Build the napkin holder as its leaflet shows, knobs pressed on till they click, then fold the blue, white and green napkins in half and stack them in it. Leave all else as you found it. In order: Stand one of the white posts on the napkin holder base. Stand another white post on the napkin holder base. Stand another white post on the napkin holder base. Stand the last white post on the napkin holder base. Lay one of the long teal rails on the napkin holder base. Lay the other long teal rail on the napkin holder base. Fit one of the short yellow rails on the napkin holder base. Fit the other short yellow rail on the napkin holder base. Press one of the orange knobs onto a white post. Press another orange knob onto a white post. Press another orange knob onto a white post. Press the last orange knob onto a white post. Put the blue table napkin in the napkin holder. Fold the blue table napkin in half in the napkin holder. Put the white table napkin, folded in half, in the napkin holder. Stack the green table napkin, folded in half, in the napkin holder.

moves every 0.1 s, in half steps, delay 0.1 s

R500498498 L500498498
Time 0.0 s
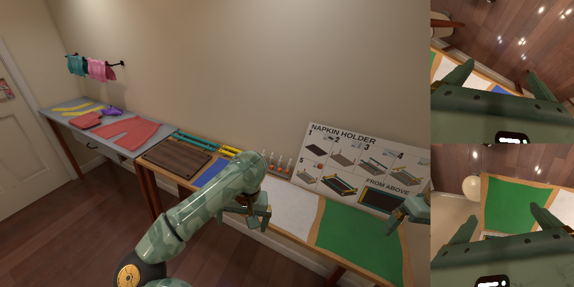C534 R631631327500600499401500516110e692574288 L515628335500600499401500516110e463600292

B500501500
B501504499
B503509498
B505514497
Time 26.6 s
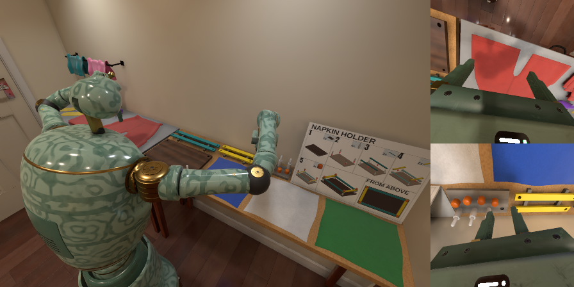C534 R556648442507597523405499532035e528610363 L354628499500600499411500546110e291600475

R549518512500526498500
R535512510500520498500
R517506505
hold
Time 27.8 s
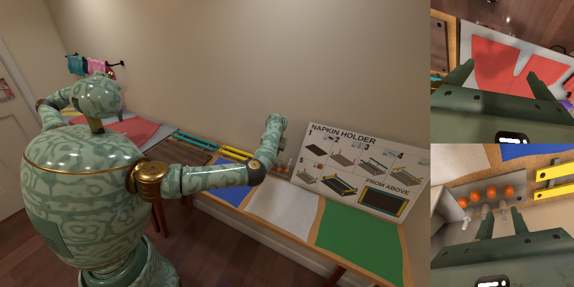C534 R568656447512597520414500551035e527613373 L354628499500600499411500546110e291600475

R508540513500500498500
R507534509
R503524507
R502512502
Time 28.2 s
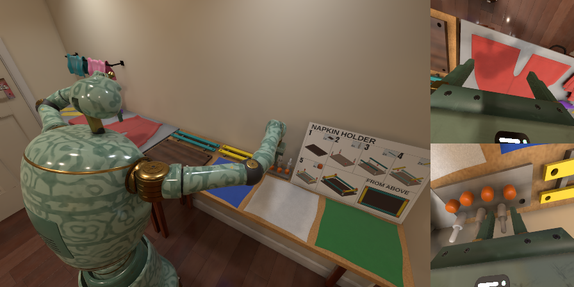C534 R570665450512597521414500551032e526616377 L354628499500600499411500546110e291600475

hold
hold
R500498498500500500467
R500498498
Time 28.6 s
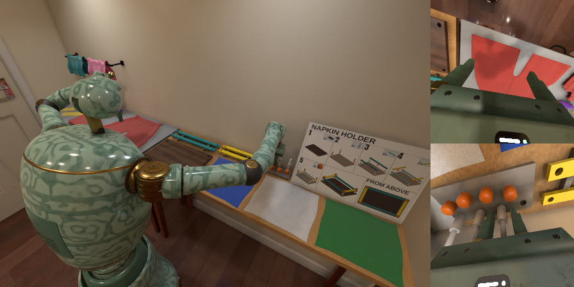C534 R571667450513597521414500551032e526617377 L354628499500600499411500546110e291600475

hold
hold
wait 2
R500478500
R498456498
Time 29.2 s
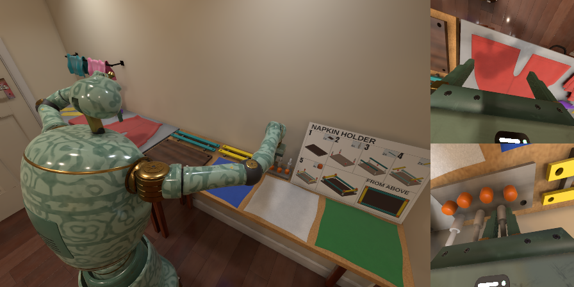C534 R571667450512597521414500551016e526617377 L354628499500600499411500546110e291600475

R488434490e504468487
R476426484
R458446485500494500500
R439474492500488502500
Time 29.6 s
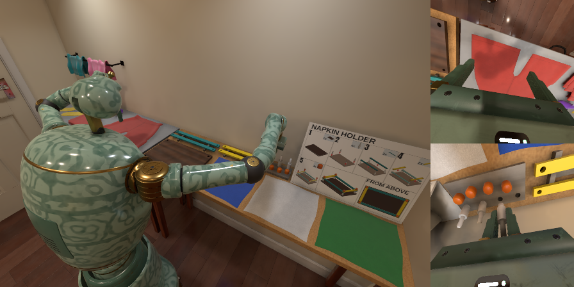C534 R568654449513597521414500551016e527611374 L354628499500600499411500546110e291600475

R416488502500486502500
R401492510500484502500
R392494514498484502500
R390496516498484502500
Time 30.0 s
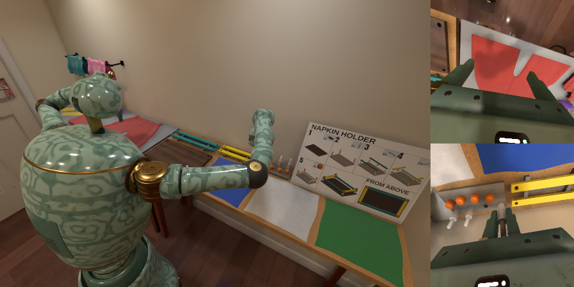C534 R551650449511597522409500542016e528610368 L354628499500600499411500546110e291600475

R396498515500482502500
R403500512500478502500
R403500512500476502500
R402500514500474502500
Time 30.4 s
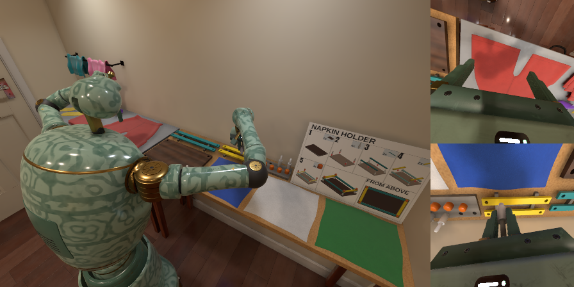C534 R529649452508597523404501529016e527610369 L354628499500600499411500546110e291600475

R404500516500474502500
R404500516500474500500
R404500514500474500500
R404500514500474502500
